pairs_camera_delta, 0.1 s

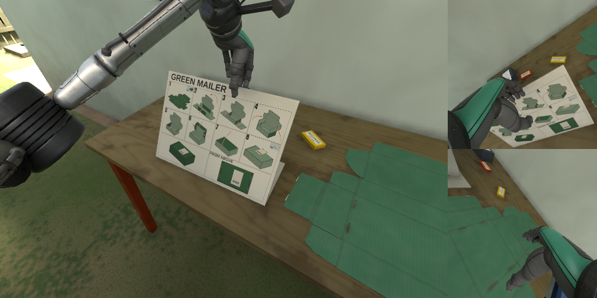R 501 117 352, 2 74 67, 14 -67 73, 96, tips 15 -12 123, 21 106 124, 4 106 125, -13 107 122, -28 104 102. L 37 -149 486, -1 78 62, -40 57 -72, 49, tips 15 -16 124, 21 -79 126, 4 -81 125, -12 -80 122, -27 -82 109. Base. Head 8 35. Camera 1299, -2 -74 -67

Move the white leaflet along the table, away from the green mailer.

L: position x=-12 y=-29 z=+31 rotation rx=+0.0 ry=+2.3 rz=+2.1 grip=+1 thumb thumb_x=+0 thumb_y=+2 thumb_z=+0 index index_x=+0 index_y=+0 index_z=+0 middle middle_x=+0 middle_y=+2 middle_z=+0 ring ring_x=+0 ring_y=+0 ring_z=+0 little little_x=+0 little_y=+0 little_z=+0
